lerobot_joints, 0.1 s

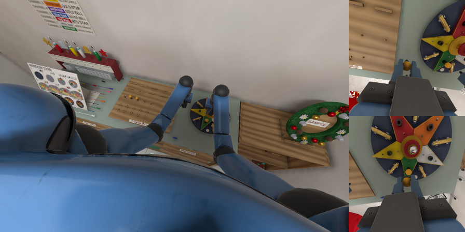R joints -13 19 89 0 -109 13, 536 -108 154, 0 1 -100, 0 -100 -1, 22. L joints -16 22 85 0 -108 17, 547 77 156, 0 0 -100, 0 -100 0, 22. Torso joints 775. Base. Camera 91 15 881, 44 12 -89, 27 -96 0
{"right_j1.pos": -13.2, "right_j2.pos": 19.5, "right_j3.pos": 89.5, "right_j4.pos": 0.2, "right_j5.pos": -108.8, "right_j6.pos": 13.5, "right_grip.pos": 24, "left_j1.pos": -16.4, "left_j2.pos": 22.5, "left_j3.pos": 85.2, "left_j4.pos": 0.0, "left_j5.pos": -107.7, "left_j6.pos": 16.5, "left_grip.pos": 24, "t1.pos": 775.5, "forward.pos": 0.0, "left.pos": 0.0, "turn_left.pos": 0.0}

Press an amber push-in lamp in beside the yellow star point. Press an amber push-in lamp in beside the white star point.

{"right_j1.pos": -13.5, "right_j2.pos": 19.5, "right_j3.pos": 89.5, "right_j4.pos": 0.1, "right_j5.pos": -108.8, "right_j6.pos": 13.7, "right_grip.pos": 0, "left_j1.pos": -16.2, "left_j2.pos": 22.3, "left_j3.pos": 85.3, "left_j4.pos": 0.2, "left_j5.pos": -107.7, "left_j6.pos": 16.3, "left_grip.pos": 0, "t1.pos": 775.5, "forward.pos": 0.0, "left.pos": -40.0, "turn_left.pos": 0.0}
